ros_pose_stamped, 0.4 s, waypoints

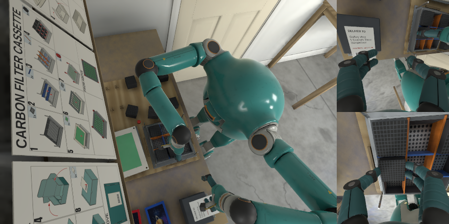R 390 85 60, -1 1 -100, -14 -99 -1, 50, tips 0 -34 145, 12 33 146, -12 33 147. L 368 297 186, -1 -33 -94, -14 -93 33, 67, tips 0 43 145, 12 -42 147, -12 -42 147. Base. Camera 608 233 1004, -27 -33 -91, -90 42 11
right_pose: {position: {x: 0.3901, y: 0.0851, z: 0.0599}, orientation: {x: -0.998, y: 0.069, z: 0.007, w: 0.004}}
right_gripper: {position: 0.0500}
right_thumb: {thumb_x: 0.0000, thumb_y: -0.0341, thumb_z: 0.1454}
right_index: {index_x: 0.0115, index_y: 0.0330, index_z: 0.1464}
right_middle: {middle_x: -0.0115, middle_y: 0.0330, middle_z: 0.1467}
left_pose: {position: {x: 0.3676, y: 0.2972, z: 0.1856}, orientation: {x: 0.984, y: -0.068, z: 0.008, w: 0.167}}
left_gripper: {position: 0.0673}
left_thumb: {thumb_x: 0.0000, thumb_y: 0.0428, thumb_z: 0.1454}
left_index: {index_x: 0.0115, index_y: -0.0416, index_z: 0.1465}
left_middle: {middle_x: -0.0115, middle_y: -0.0416, middle_z: 0.1465}
base: {forward: 0.0000, left: 0.0000, turn_left: 0.000}

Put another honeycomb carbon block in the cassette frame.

right_pose: {position: {x: 0.3901, y: 0.0851, z: 0.0602}, orientation: {x: -0.998, y: 0.070, z: 0.007, w: 0.005}}
right_gripper: {position: 0.0611}
right_thumb: {thumb_x: 0.0000, thumb_y: -0.0408, thumb_z: 0.1455}
right_index: {index_x: 0.0115, index_y: 0.0401, index_z: 0.1465}
right_middle: {middle_x: -0.0115, middle_y: 0.0401, middle_z: 0.1467}
left_pose: {position: {x: 0.3675, y: 0.2972, z: 0.1856}, orientation: {x: 0.984, y: -0.068, z: 0.008, w: 0.167}}
left_thumb: {thumb_x: 0.0000, thumb_y: 0.0425, thumb_z: 0.1458}
left_index: {index_x: 0.0115, index_y: -0.0419, index_z: 0.1469}
left_middle: {middle_x: -0.0115, middle_y: -0.0419, middle_z: 0.1469}
